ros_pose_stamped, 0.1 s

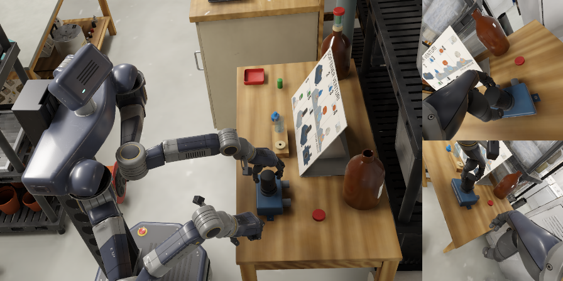R 506 -222 180, 0 0 -100, 76 65 0, 49, tips 15 15 124, 24 79 126, 6 79 125, -10 40 66, -22 39 60. L 554 45 126, -1 0 -100, -93 -36 1, 58, tips 16 -10 125, 24 -83 125, 7 -83 125, -10 -41 64, -21 -39 58. Base. Camera 666 -978 1462, -18 65 -74, 98 13 -13
right_pose: {position: {x: 0.5061, y: -0.2224, z: 0.1801}, orientation: {x: 0.415, y: 0.910, z: -0.002, w: 0.002}}
right_gripper: {position: 0.0494}
right_thumb: {thumb_x: 0.0153, thumb_y: 0.0147, thumb_z: 0.1243}
right_index: {index_x: 0.0236, index_y: 0.0789, index_z: 0.1257}
right_middle: {middle_x: 0.0060, middle_y: 0.0793, middle_z: 0.1254}
right_ring: {ring_x: -0.0101, ring_y: 0.0402, ring_z: 0.0663}
right_little: {little_x: -0.0216, little_y: 0.0388, little_z: 0.0599}
left_pose: {position: {x: 0.5544, y: 0.0447, z: 0.1255}, orientation: {x: 0.825, y: -0.566, z: -0.001, w: 0.004}}
left_gripper: {position: 0.0580}
left_thumb: {thumb_x: 0.0155, thumb_y: -0.0099, thumb_z: 0.1246}
left_index: {index_x: 0.0240, index_y: -0.0828, index_z: 0.1253}
left_middle: {middle_x: 0.0066, middle_y: -0.0831, middle_z: 0.1255}
left_ring: {ring_x: -0.0097, ring_y: -0.0412, ring_z: 0.0644}
left_little: {little_x: -0.0212, little_y: -0.0390, little_z: 0.0582}
base: {forward: 0.0000, left: 0.0000, turn_left: 0.000}

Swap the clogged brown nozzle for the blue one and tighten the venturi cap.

right_pose: {position: {x: 0.5058, y: -0.2227, z: 0.1804}, orientation: {x: 0.415, y: 0.910, z: -0.002, w: 0.002}}
right_gripper: {position: 0.0490}
right_thumb: {thumb_x: 0.0153, thumb_y: 0.0149, thumb_z: 0.1243}
right_index: {index_x: 0.0237, index_y: 0.0787, index_z: 0.1257}
right_middle: {middle_x: 0.0060, middle_y: 0.0796, middle_z: 0.1254}
right_ring: {ring_x: -0.0102, ring_y: 0.0406, ring_z: 0.0664}
right_little: {little_x: -0.0212, little_y: 0.0395, little_z: 0.0596}
left_pose: {position: {x: 0.5545, y: 0.0456, z: 0.1253}, orientation: {x: 0.723, y: -0.691, z: -0.001, w: 0.002}}
left_gripper: {position: 0.0584}
left_thumb: {thumb_x: 0.0153, thumb_y: -0.0094, thumb_z: 0.1246}
left_index: {index_x: 0.0240, index_y: -0.0825, index_z: 0.1253}
left_ring: {ring_x: -0.0097, ring_y: -0.0402, ring_z: 0.0654}
left_little: {little_x: -0.0210, little_y: -0.0390, little_z: 0.0593}
base: {forward: -0.0001, left: 0.0000, turn_left: 0.000}
